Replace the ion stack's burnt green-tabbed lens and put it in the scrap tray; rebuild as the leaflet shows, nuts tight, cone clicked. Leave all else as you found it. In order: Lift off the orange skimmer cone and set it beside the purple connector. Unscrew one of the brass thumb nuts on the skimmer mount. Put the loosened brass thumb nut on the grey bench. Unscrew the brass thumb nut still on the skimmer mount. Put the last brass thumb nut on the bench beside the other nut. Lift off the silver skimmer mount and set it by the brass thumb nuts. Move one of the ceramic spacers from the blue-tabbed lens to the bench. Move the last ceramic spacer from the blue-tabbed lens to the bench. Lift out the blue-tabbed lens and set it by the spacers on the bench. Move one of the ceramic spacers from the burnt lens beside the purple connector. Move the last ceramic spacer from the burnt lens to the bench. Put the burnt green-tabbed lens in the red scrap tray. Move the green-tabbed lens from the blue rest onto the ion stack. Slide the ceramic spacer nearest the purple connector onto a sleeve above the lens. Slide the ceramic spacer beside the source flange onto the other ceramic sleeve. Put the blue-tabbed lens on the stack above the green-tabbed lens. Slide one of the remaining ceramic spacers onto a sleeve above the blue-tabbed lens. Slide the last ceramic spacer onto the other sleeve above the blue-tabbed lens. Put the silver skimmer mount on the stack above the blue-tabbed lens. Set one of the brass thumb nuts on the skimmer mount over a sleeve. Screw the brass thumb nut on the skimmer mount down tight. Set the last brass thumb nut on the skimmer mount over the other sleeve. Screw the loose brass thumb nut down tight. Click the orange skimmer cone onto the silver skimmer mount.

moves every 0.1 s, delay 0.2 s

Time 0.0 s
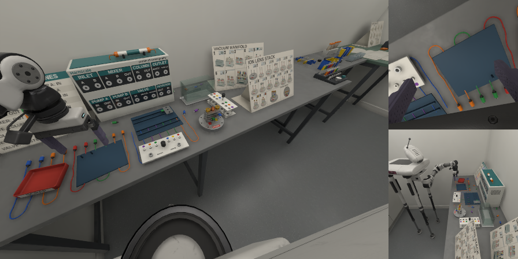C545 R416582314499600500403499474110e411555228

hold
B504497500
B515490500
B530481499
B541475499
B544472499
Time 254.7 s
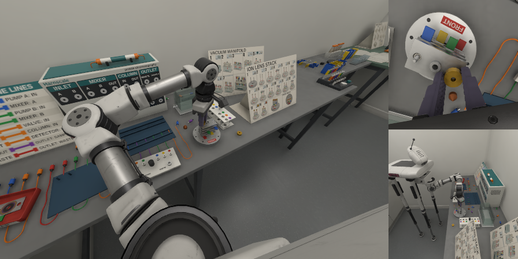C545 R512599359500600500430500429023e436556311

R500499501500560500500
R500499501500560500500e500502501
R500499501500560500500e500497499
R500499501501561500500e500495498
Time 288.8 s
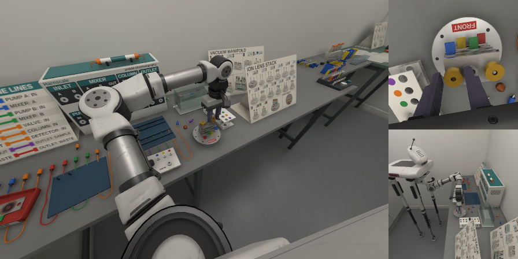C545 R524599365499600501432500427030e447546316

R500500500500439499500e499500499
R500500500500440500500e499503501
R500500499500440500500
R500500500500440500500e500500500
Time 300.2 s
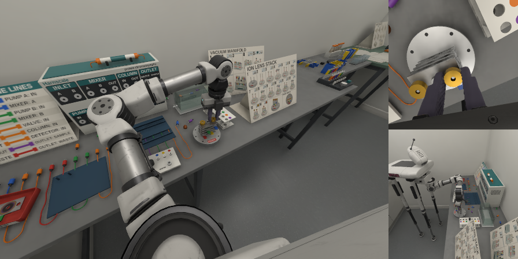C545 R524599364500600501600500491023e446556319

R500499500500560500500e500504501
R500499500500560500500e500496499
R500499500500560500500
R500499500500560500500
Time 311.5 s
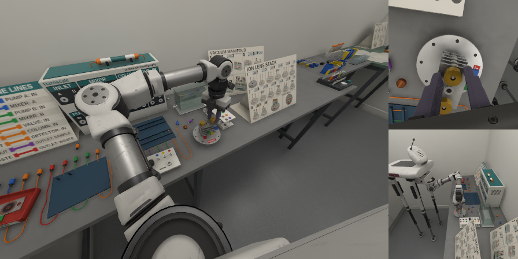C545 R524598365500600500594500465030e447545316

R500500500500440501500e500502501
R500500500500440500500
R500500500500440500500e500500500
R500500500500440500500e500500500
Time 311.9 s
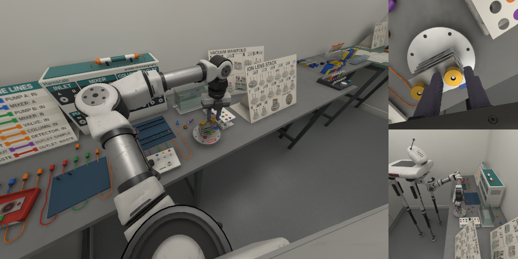C545 R524599365500600501589500545030e447545316

R500500500500441500500e501503502
R500500500500440500500e500500500
R500500499500440500500
R500500500500444500500
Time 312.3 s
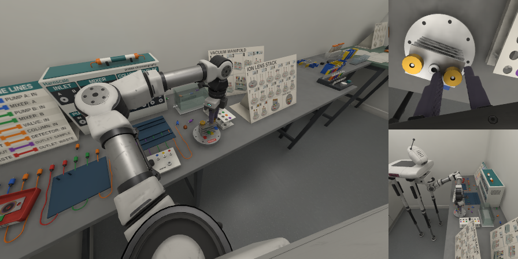C545 R524599365500600501537499593030e447546316

R500500500500464500500
R500500500500485500500
R500500500
R500500500500500500470
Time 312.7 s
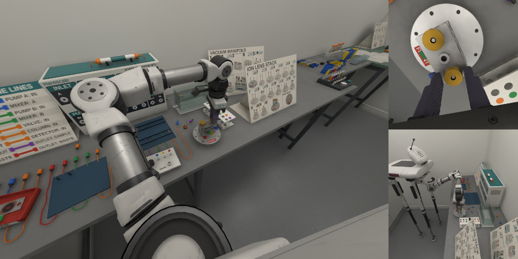C545 R524599365500600501474499597030e447541315

hold
hold
hold
hold
hold
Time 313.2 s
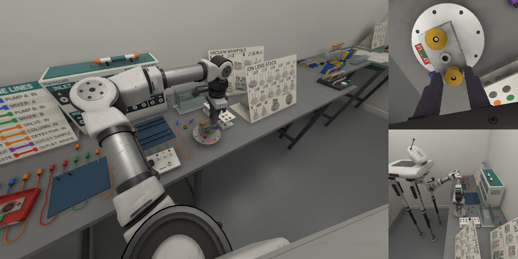C545 R524599365500600501474499597024e447541315

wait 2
R500499500499523500500e498511504
R500499500499546500500
R500499500500559500500
R500499500500559500500
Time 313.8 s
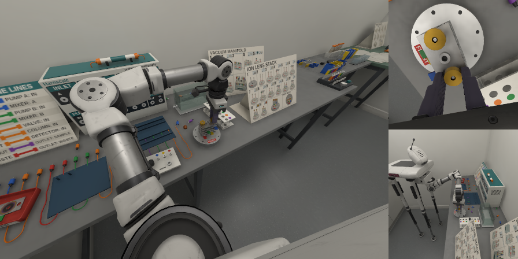C545 R524598365499600501504499600024e447545316

R500499500500559500500
R500499500500560500500
R500499500500560500500e499518506
R500499500500560500500
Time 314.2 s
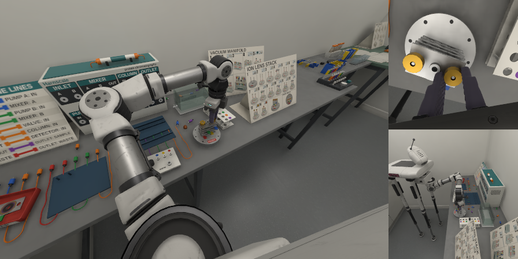C545 R524599364499600501569500573024e446551318

R500499500500560500500
R500499500500560500500e500504501
R500499500500559500500e500497499
R500499500500559500500
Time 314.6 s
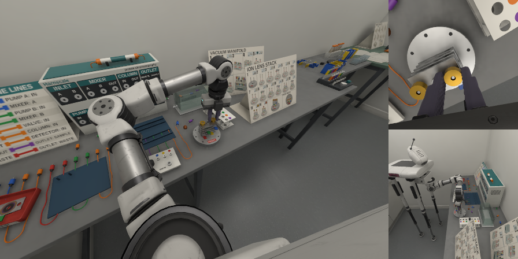C545 R524599364500600501600500498024e446557319

R500499500500560500500e500503501
R500499500500560500500e500497499
R500499500500560500500
R500499500500560500500e501502501
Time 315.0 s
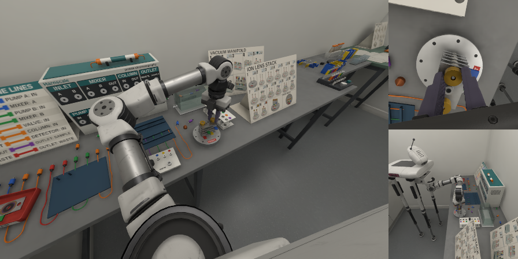C545 R524599364500600501566501425024e446556319

R500499500500560500500e500496499
R500499500500560500500
R500499500500560500500
R500499500500560500500e500497499
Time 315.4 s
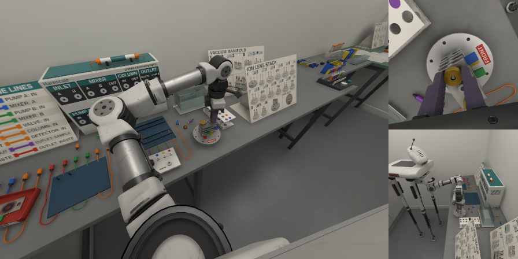C545 R524599364500600501489500401024e446556319

R500499500500560500500
R500499500500560500500
R500499500500560500500e500500500
R500499500500560500500e500493498
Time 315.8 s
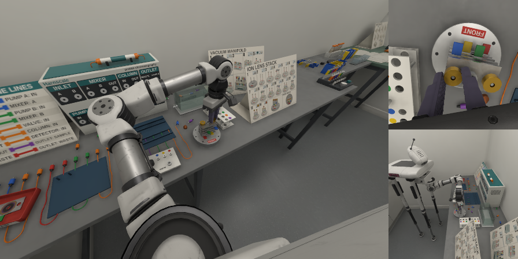C545 R524599365500600500414500449023e446557320

R500499500500561500500
R500499500500561500500
R500499500500561500500
R500499499501558500500
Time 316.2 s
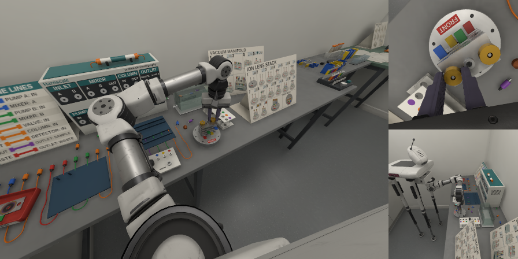C545 R524599365500600500404500528024e446557320

R499499499500538500500
R499499500500516500500
R500499501500504500500
hold
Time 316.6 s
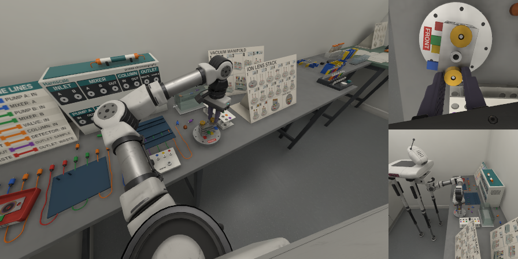C545 R524599364500600500432500573024e446561321

hold
R500499500500501500510
hold
hold
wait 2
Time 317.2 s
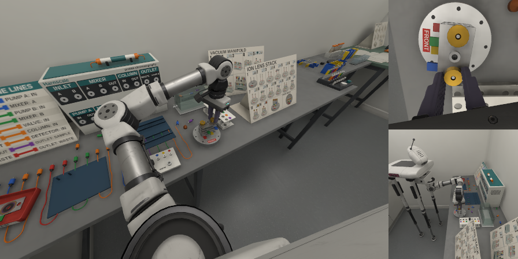C545 R524599364500600500432500574024e446561321

hold
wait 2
R500499500
R500496500
R500492500
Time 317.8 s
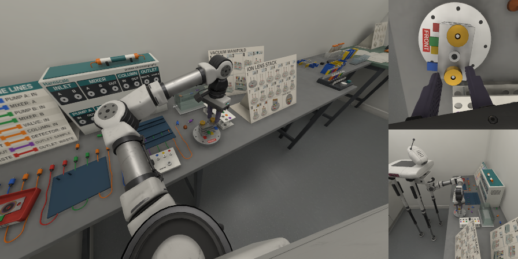C545 R524598365500600500433500574034e446560321

R499489501500498500500
R495487502500486500500e498480493
R489486504500472500500e496469488
R482488506500462500500e492474486
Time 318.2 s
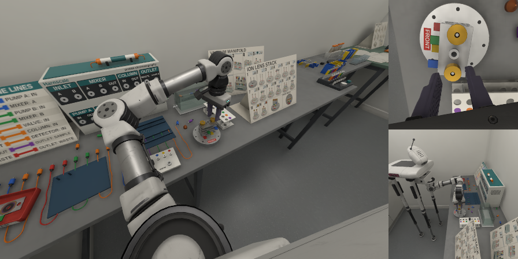C545 R523593365500600500424500565034e447557320

R478493508500459500500e490484487
R476498509500458500500
R476499510500458500500
R475500509500458500500
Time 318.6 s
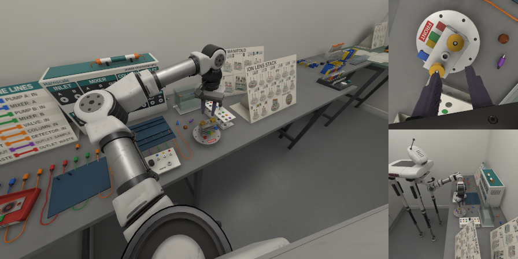C545 R514591368500600500401500514034e443549314

R475500509500458500500e490499491
R475500509499458500500
R476501510499458500500
R476502510500458500500
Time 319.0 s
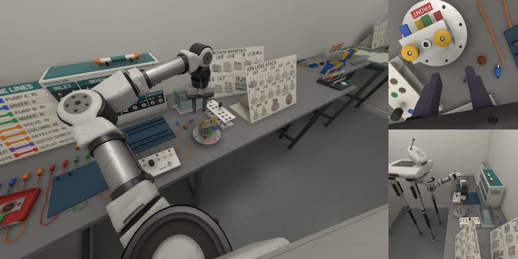C545 R504591372500600500410500457034e439547311

R477505509500458500500
R478509508500458500500
R481515507500458500500
R485519506500458501500
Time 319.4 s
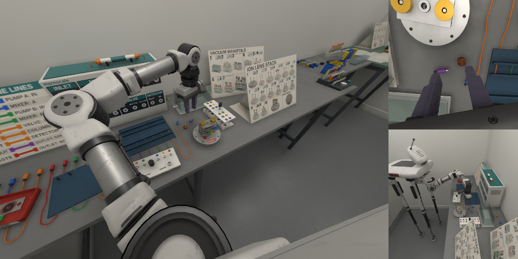C545 R496593376500600500443500418034e436545307

R489522504500458501500
R492524503500459500500
R494526502500459500500e495508499
R496527501500463500500e496510501
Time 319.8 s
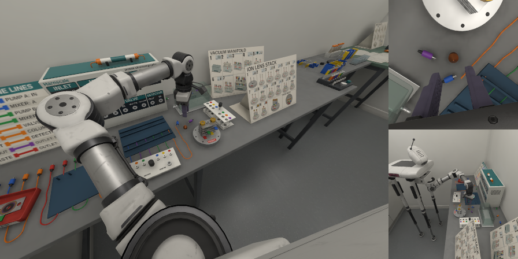C545 R490603378500600500505500400034e435545305

R498526501500469500500
R499521500500481500500
R500515500
R501508500
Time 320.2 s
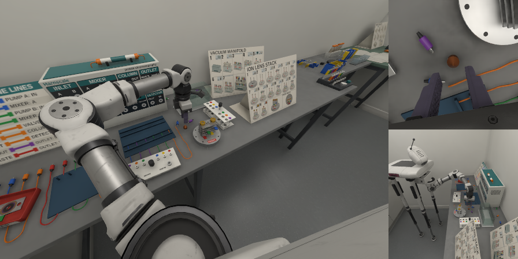C545 R490612378500600500539500408034e434549306

R500503500
hold
hold
R500509500
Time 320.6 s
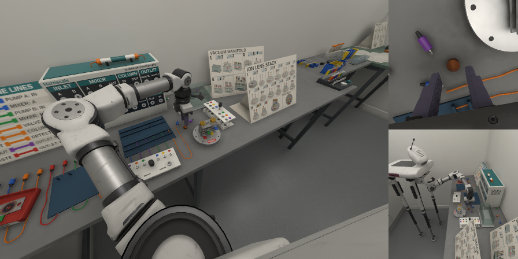C545 R490614378500600500540500408034e433550306

R500518500
R500523500
R500519501
R501514500
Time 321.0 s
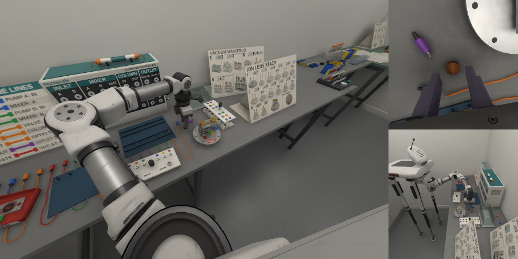C545 R490620378500600500540500408034e433552307

R500509500
R500505500
hold
hold
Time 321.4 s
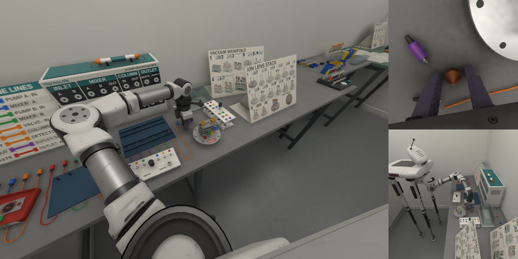C545 R490624378500600500540500408034e433554307

R500500500500500500466
hold
hold
hold
hold
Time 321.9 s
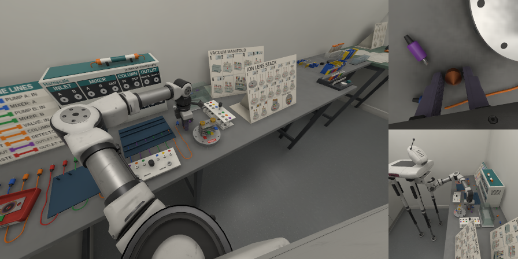C545 R490624378500600500540500408021e433554307

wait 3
R500492500
R500483500
R500468500501501500500
R500456499500503500500
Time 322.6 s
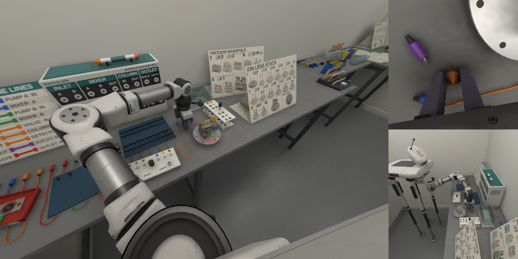C545 R490620378500600500540500408021e433553307

R503447498500504501500
R509445495500504501500e505488499
R520452489500505500500e506494503
R531465483499505500500e509491504
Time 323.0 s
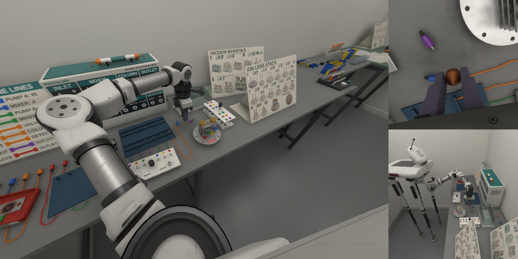C545 R492599377499600501535501406021e434545305

R542482477499505500500
R547496474500504500500
R543504476500504500500e509508513
R535504480e508514515
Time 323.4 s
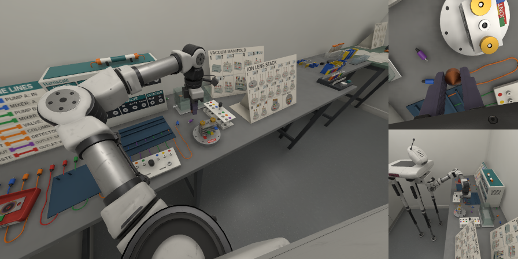C545 R509592367499600501529501404021e439542308

R524503486
R515502491
R507501496
R503501499
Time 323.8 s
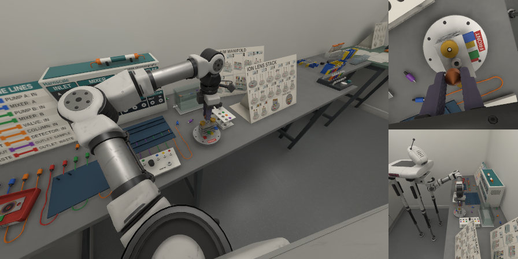C545 R517593362499600501527501404021e442545312

hold
R500500500500501500500
hold
hold
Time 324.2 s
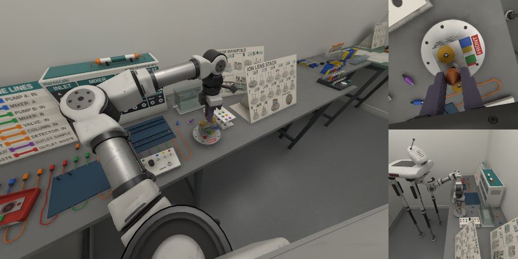C545 R518594362499600501527501404021e442545312

R500506500500500499500
R500511500
R500513500
R500510500500498500500
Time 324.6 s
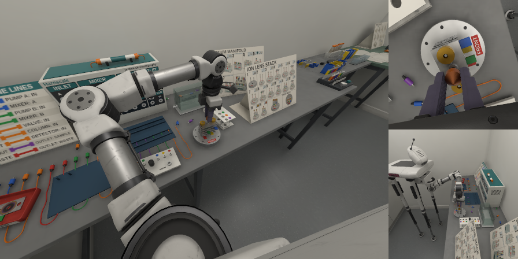C545 R518596362500600501527501404021e441546312

R500506500500492500500
R500504500500485500500
R500503500500481500500
R500503500500480500500
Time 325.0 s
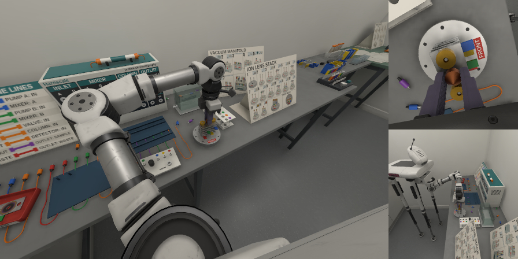C545 R518599362500600501540500408021e441547312

R500503500500480500500
R500503500500482500500
R500502500500488500500
hold
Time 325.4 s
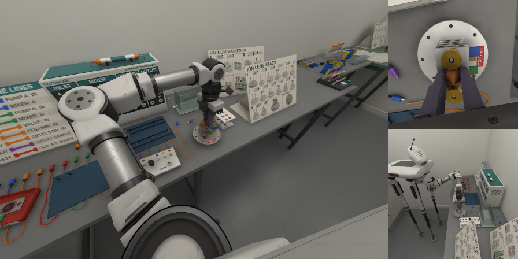C545 R518600362500600501562500422021e441545312

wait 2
R500504500
R500507500
R500509500
R500512500
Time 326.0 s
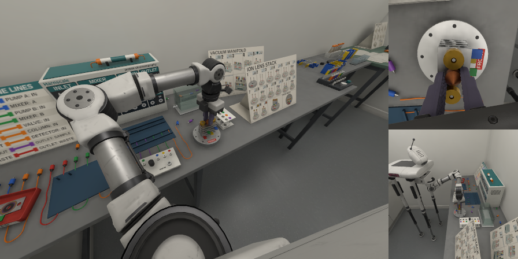C545 R518600362500600501564501423021e441544312

hold
hold
hold
R500506500
